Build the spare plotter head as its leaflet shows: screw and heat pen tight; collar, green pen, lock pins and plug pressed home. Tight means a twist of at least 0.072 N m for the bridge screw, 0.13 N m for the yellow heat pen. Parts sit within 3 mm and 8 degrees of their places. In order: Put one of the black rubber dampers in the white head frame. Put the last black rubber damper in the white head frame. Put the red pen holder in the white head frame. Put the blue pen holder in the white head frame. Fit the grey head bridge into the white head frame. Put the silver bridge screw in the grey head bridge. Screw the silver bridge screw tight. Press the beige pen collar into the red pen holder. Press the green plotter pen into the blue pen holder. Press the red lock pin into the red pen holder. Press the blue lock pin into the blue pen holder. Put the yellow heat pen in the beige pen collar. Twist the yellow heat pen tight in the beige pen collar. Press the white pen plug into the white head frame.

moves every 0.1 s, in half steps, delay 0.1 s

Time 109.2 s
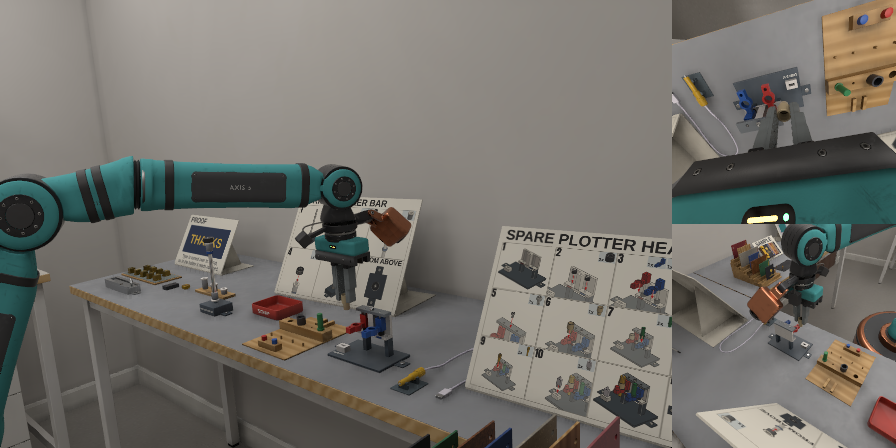C510 R501593540501600502431499572018

R516522477
R508522488
R503516495
R499508497
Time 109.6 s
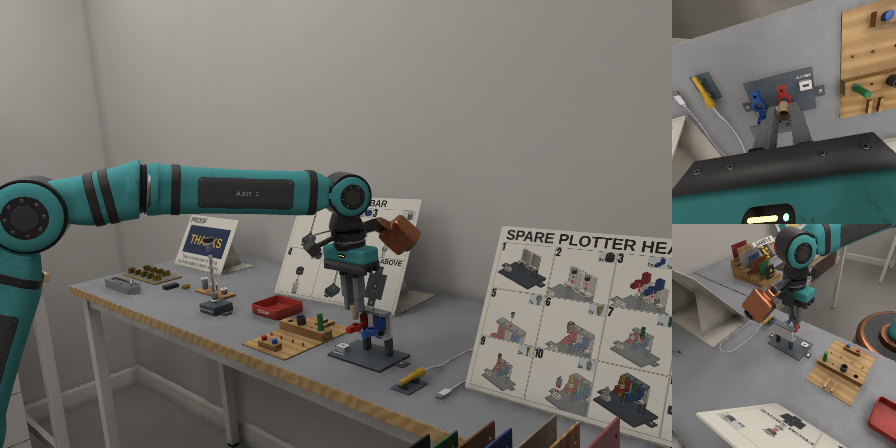C510 R504597536501600501431499572018

R498504499
hold
R497500501
hold
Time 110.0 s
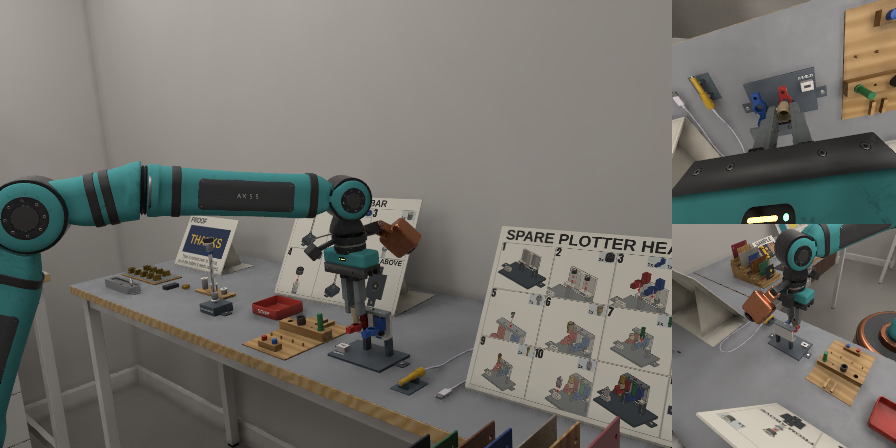C510 R504598536501600501431500572018

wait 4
R497498501
hold
hold
R497500501
R497502501
R497504501
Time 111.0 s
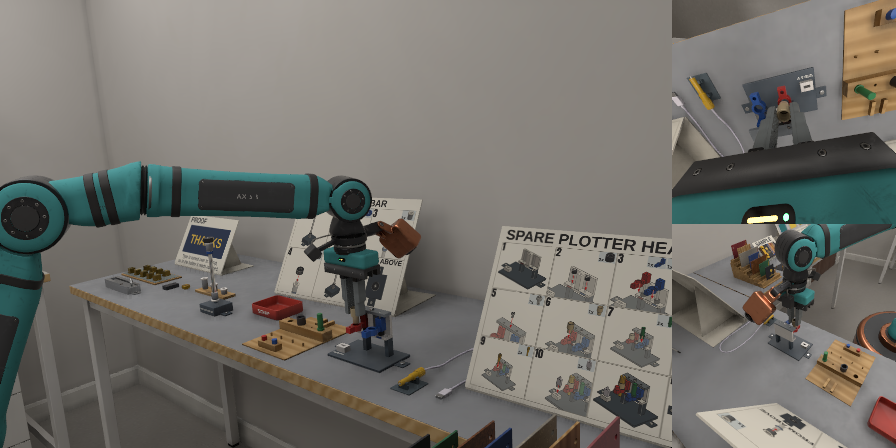C510 R504598536501600501431500572018

R497506501
R497506501
R497508501
R497508501501500498500
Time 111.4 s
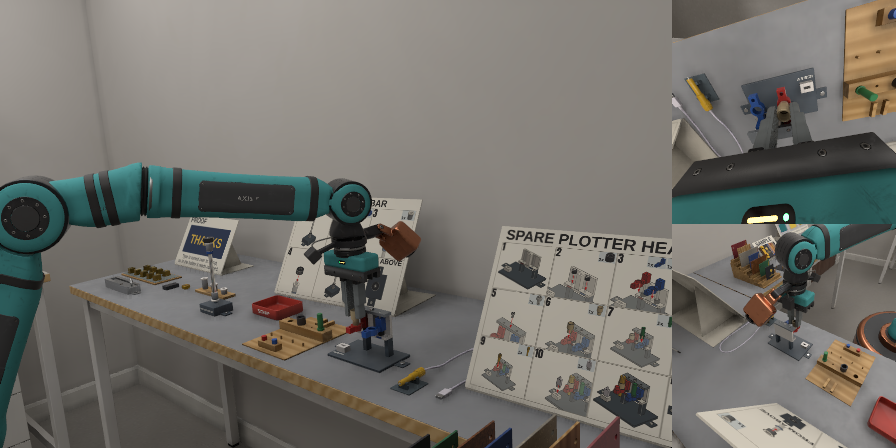C510 R504600536501600501431500572018

R498510499
hold
hold
hold
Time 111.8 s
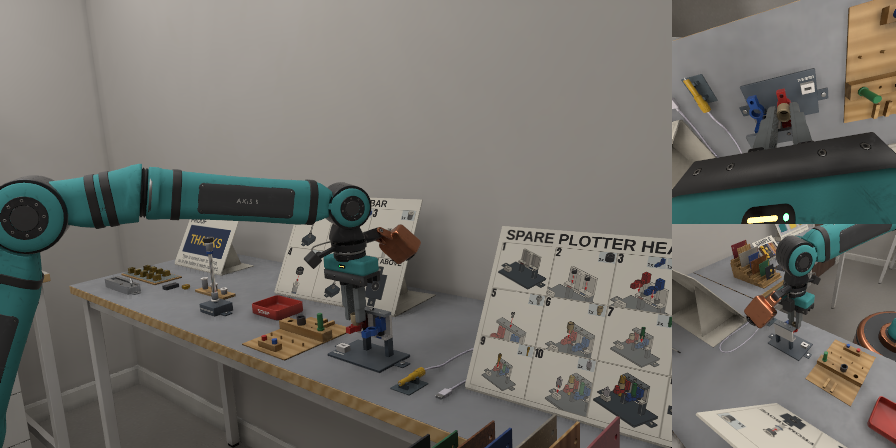C510 R504602536502600502431500572018

hold
R497500501
R497502501
R497504501
R497506501
R498506499
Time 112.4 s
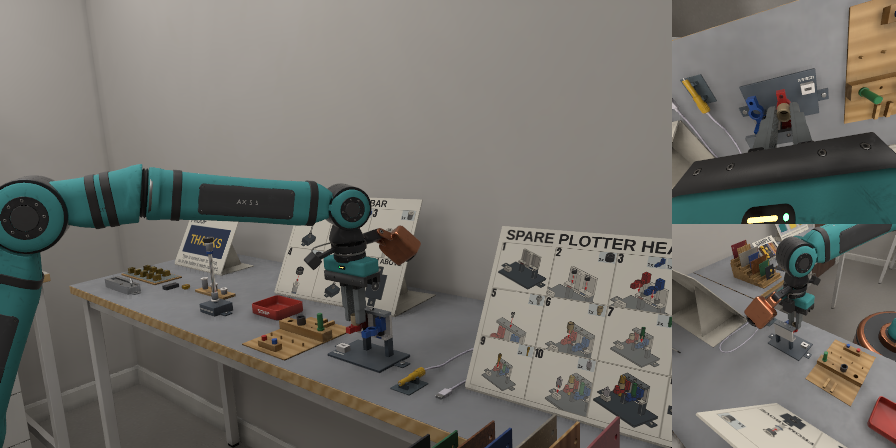C510 R504602536502600502431500572018

R498506499
R498506499
R498506499
hold
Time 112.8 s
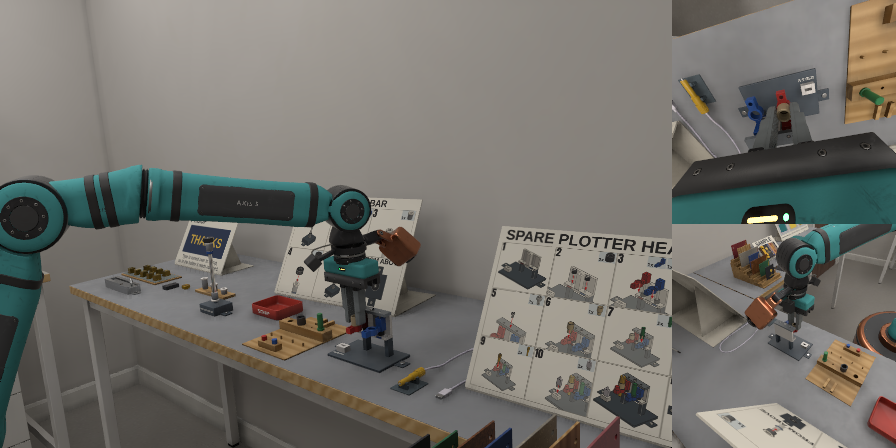C510 R504603536502600502430500572018

hold
R496502498
R496500498
R496496498
R496494498
R498492499
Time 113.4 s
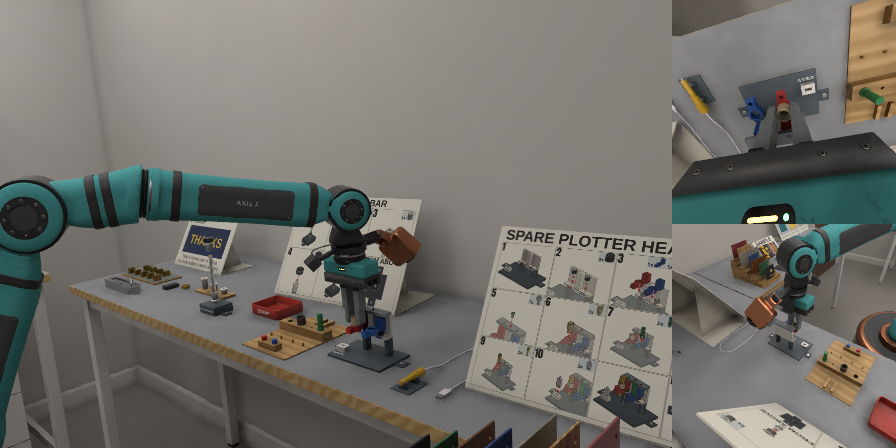C510 R504603536502600502431500572018

R498490499
hold
hold
hold
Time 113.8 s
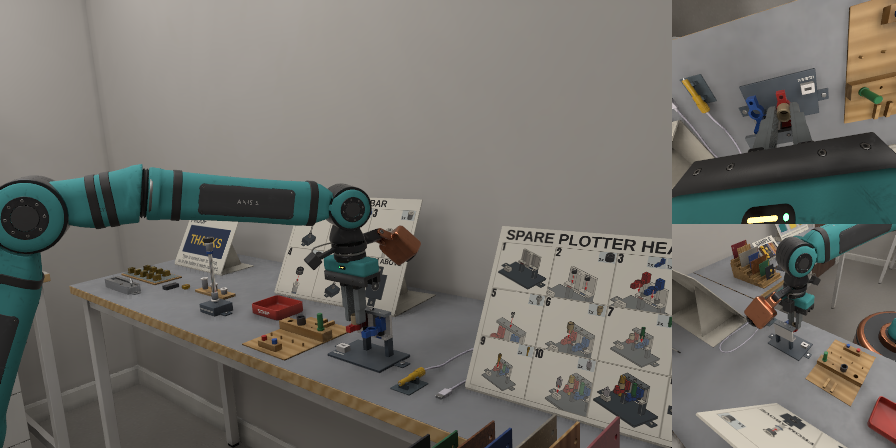C510 R504602536501600502430500572018

hold
R496500500
R496504500
R496506498
R498504499
R498500499
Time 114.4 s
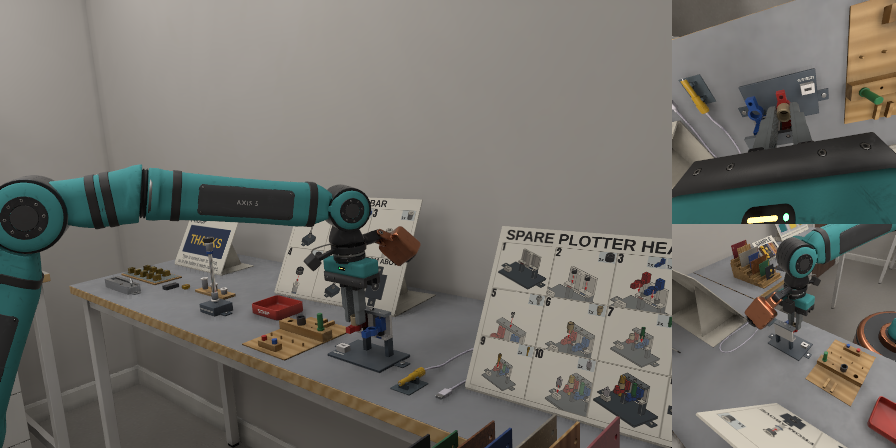C510 R504603536502600502431500572018

hold
hold
R498498499500500500515
R498498499500500500508
hold
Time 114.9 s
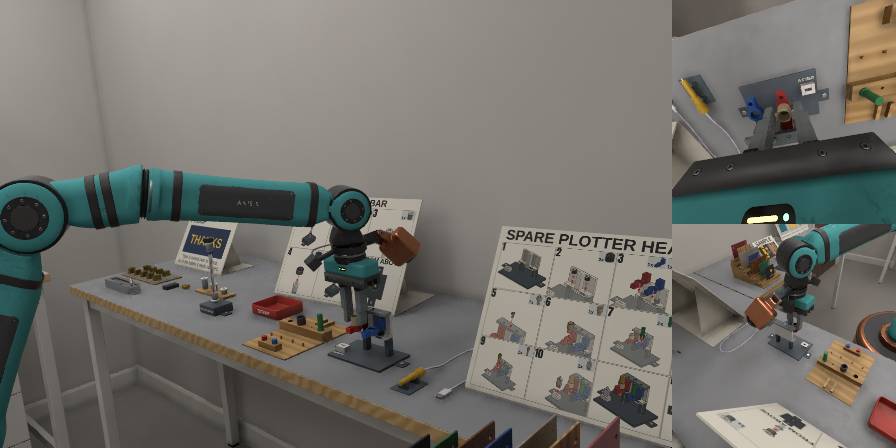C510 R504603536502600502431500572030

hold
R497496501
R497494501
R497482501
R498464499
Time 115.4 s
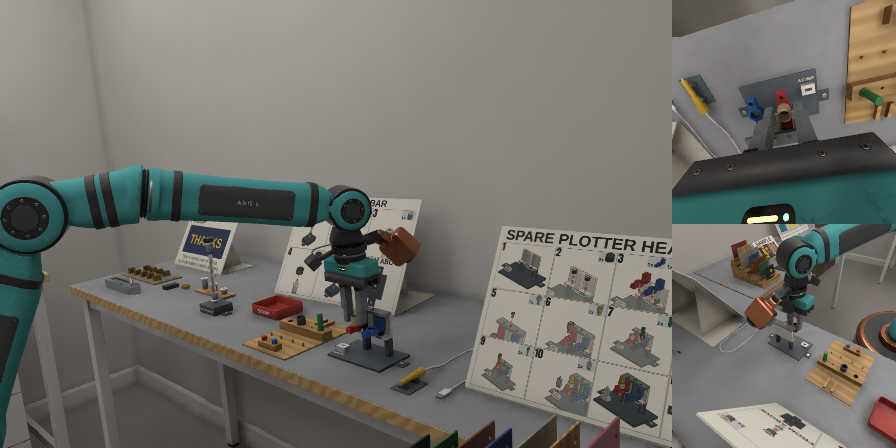C510 R504602536501600502431500572026

R487452514
R470450539
R451460569497500501500
R438476590
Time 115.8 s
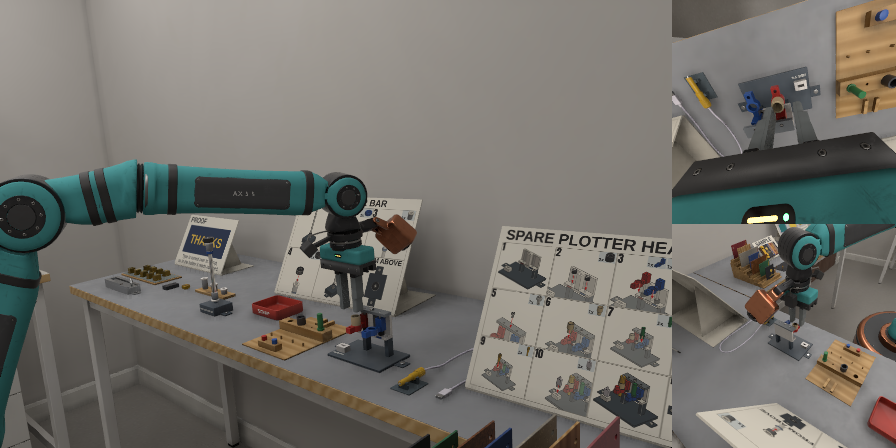C510 R500595541502600502431500572026

R435492597
R437502594499500502500
R443510581
R452520568
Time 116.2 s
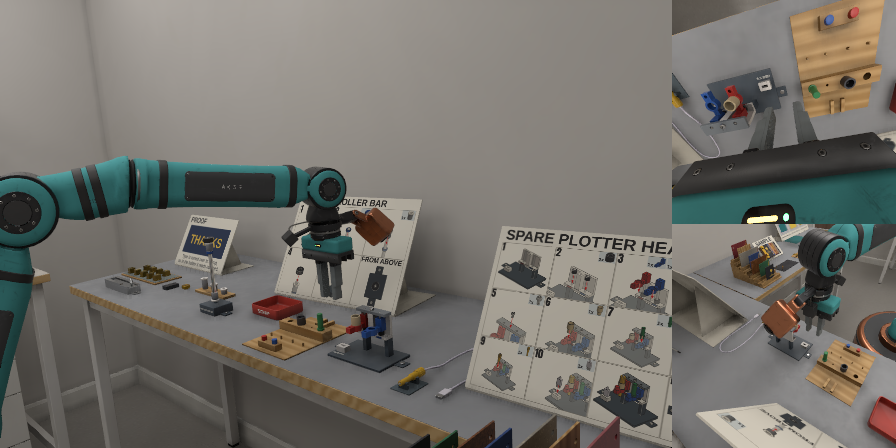C510 R491594555501600500431500572026

R463528553
R473536538
R482534523
R489530513
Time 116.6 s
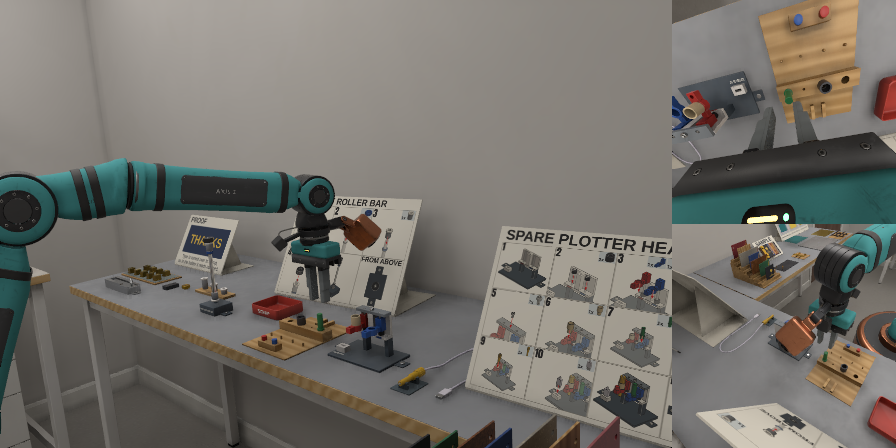C510 R485600564500600500431500572026

R494522504
R497514501500498500500
hold
R498502499
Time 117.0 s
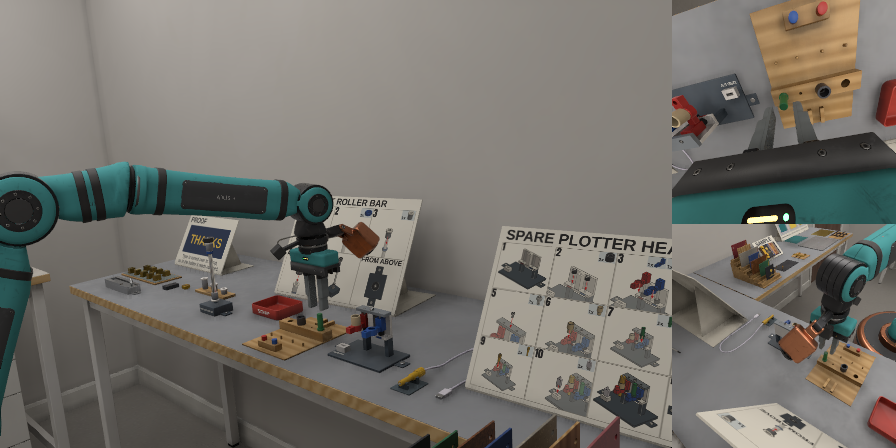C510 R484604565500600500430500572026

R498500499
R498500499
hold
hold
hold
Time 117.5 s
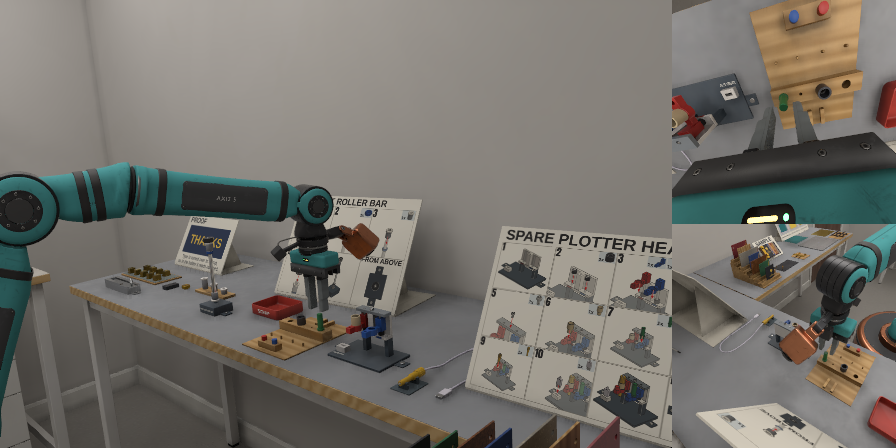C510 R484604566500600500430500571026

R499510497
R501520498
R501530498
R500530500
R498524499
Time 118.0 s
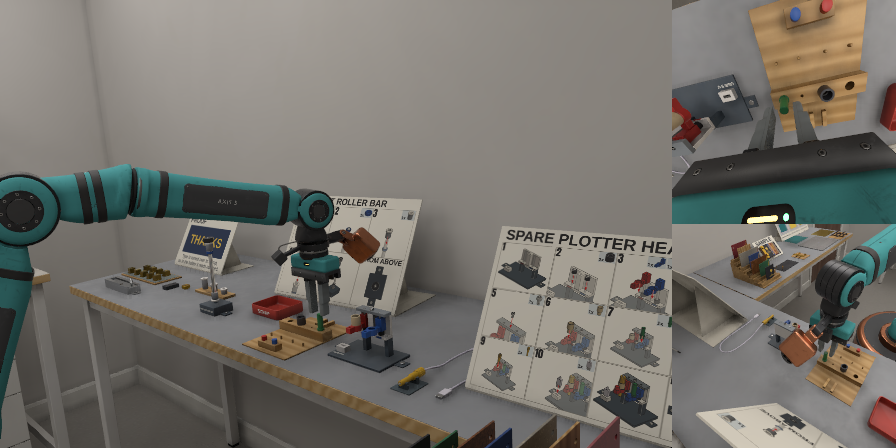C510 R485608565500600500430500571026

R498516499
R496508498
hold
hold
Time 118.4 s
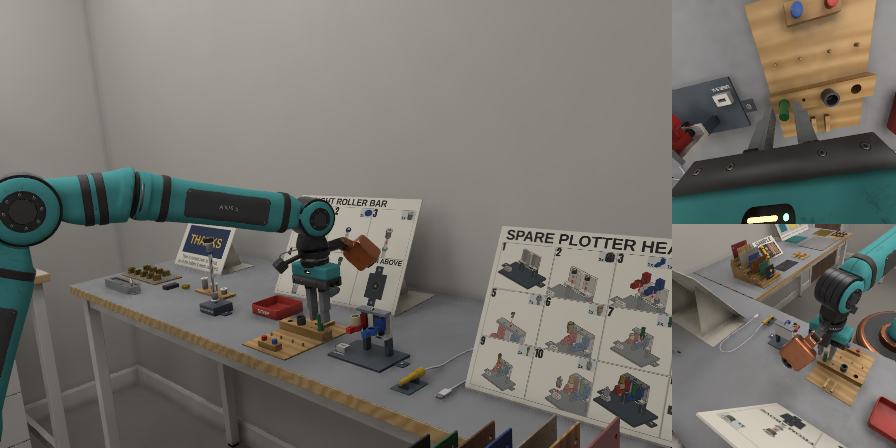C510 R485611565500600500430500571026

hold
R500498500500502500474
hold
hold
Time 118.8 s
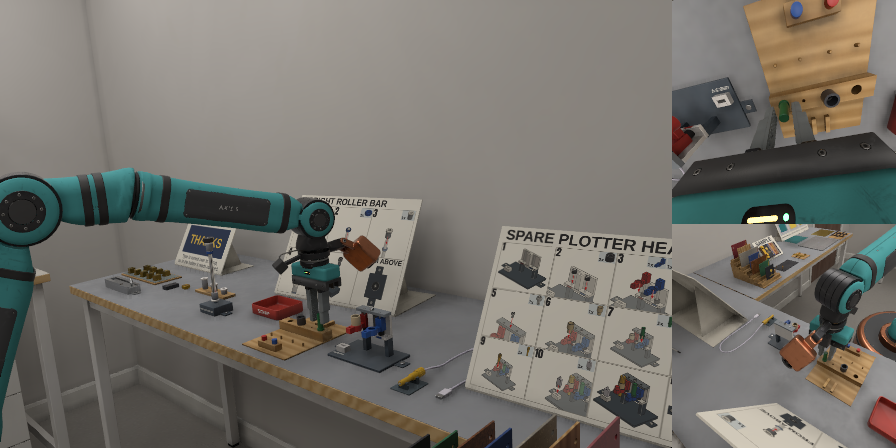C510 R484611565500600500430500572013

hold
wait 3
R498478499
R499456497
R501422494
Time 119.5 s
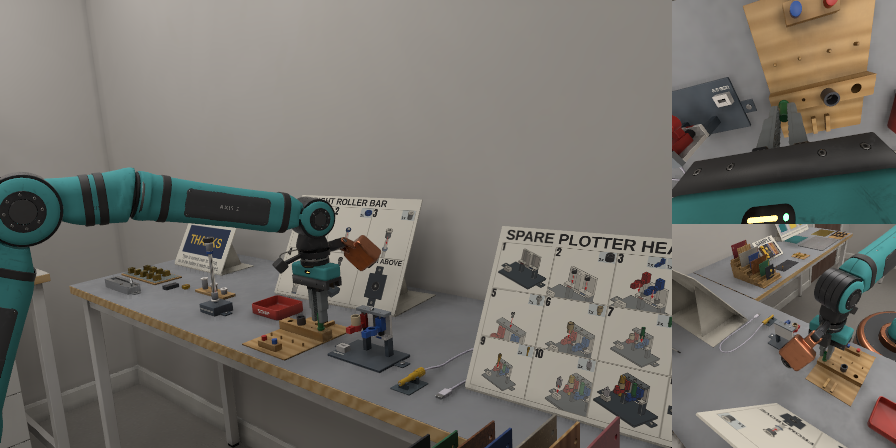C510 R485610565500600500431500572012

R507402486
R520394468
R535400450
R551424427
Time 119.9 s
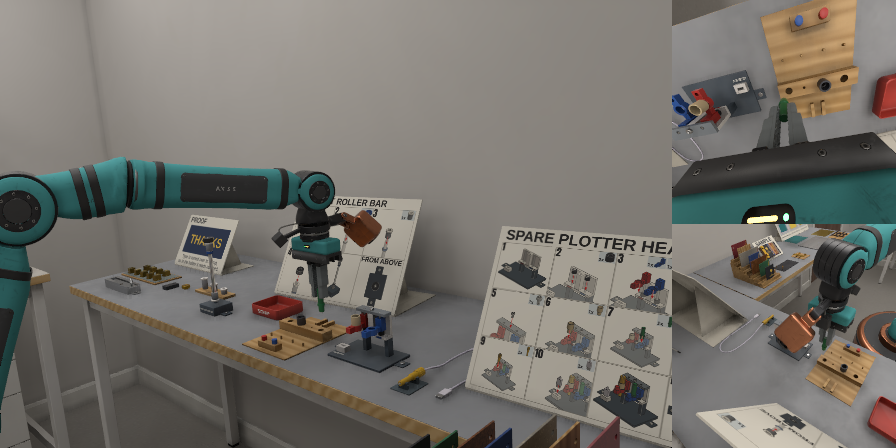C510 R487594562500600500431500572012

R562448412501498498500
R567474403
R568486402
R562494408501500498500
